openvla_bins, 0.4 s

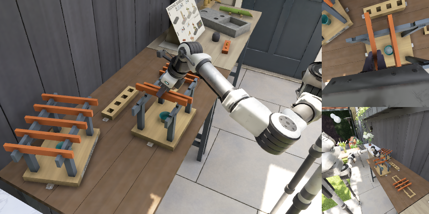R 0 -56 999, -42 55 72, 44 -57 69, 11. Camera 828, 4 -76 -65

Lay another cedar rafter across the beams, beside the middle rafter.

127 132 131 128 128 128 14
